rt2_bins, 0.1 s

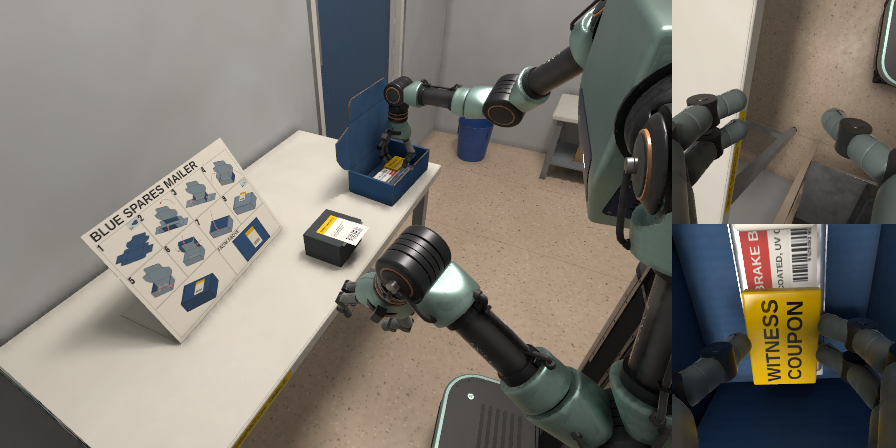R 526 -502 49, 0 0 -100, 97 -23 0, 45, tips 0 -32 145, 12 31 146, -12 30 146. L 384 208 183, 33 -26 -91, -94 0 -34, 52, tips 0 35 145, 12 -33 147, -12 -34 146. Base. Camera 248 613 750, 32 -70 -64, -93 -37 -6

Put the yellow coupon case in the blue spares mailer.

0 128 128 128 128 128 128 194 128 123 130 128 133 129 128 133 129 128 128 128 128 128 128 150 128 128 128 128 128 128 128 128 128 128 128 128
